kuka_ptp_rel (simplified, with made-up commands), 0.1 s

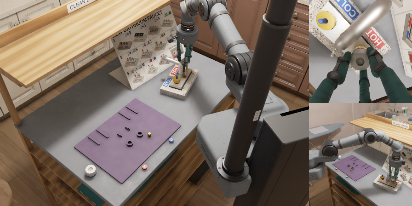R joints 3 -1 68 58 -17 64 24, 706 -19 103, 0 0 -100, 68 73 0, 38. Torso joints 891. Base. Camera -472 540 1072, 68 -23 -70, -32 -95 0

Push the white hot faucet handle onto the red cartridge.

PTP_REL {A1 -0.01, A2 0.00, A3 0.14, A4 -0.26, A5 -0.06, A6 0.17, A7 -0.04}
GRIP(51.8)
